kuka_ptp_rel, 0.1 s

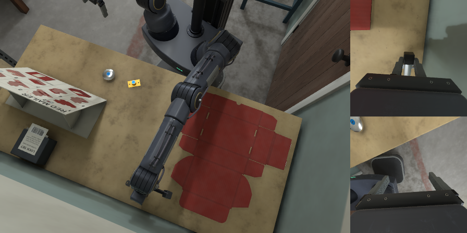R joints 5 -17 -6 115 -22 79 -8, 266 -345 161, 0 0 -100, 0 -100 0, 110. L joints -1 68 -43 16 21 82 89, 730 310 67, 22 3 -97, 96 19 23, 29. Torso joints 385. Base. Camera 625 374 1049, -21 -15 -97, -62 78 1

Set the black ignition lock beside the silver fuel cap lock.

L: PTP_REL {A1 -3.08, A2 -2.70, A3 -0.11, A4 6.97, A5 -0.60, A6 -3.15, A7 -2.03}
L: GRIP(0.2)
